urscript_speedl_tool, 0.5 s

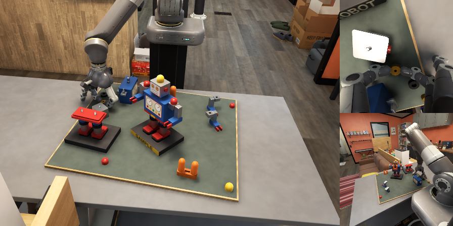R -260 726 1012, 0 100 0, -81 0 58, 21, tips 0 -25 158, 30 99 175, 0 19 160, -30 99 175. Base. Camera 752, 3 60 80, 100 -5 0

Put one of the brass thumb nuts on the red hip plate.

speedl(in_tool([0.125, -0.058, -0.164, 0.00, -0.01, 0.33]), a=5)
rq_move(246)
set_thumb([0.000, 0.000, 0.000])
set_index([0.000, -0.003, 0.002])
set_middle([0.000, 0.000, -0.002])
set_ring([0.000, -0.008, 0.000])
set_base([0.000, 0.000, 0.000])
